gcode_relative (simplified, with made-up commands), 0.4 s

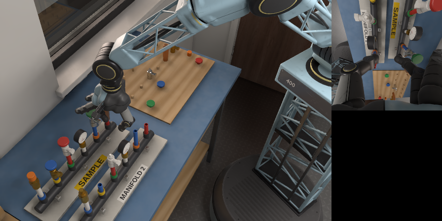R 718 -327 244, 3 -8 -100, 43 -90 8, 42, tips 0 -34 176, 30 121 160, 0 31 178, -30 124 157. Base. Camera 1024 362 1154, -40 -52 -75, -81 59 2

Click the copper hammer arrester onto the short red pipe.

G91 G1 X-74.8 Y-56.8 Z-8.8 A0.3 B0.1 C0.1 S41.7
M100 (index) 0.0 -0.9 0.7
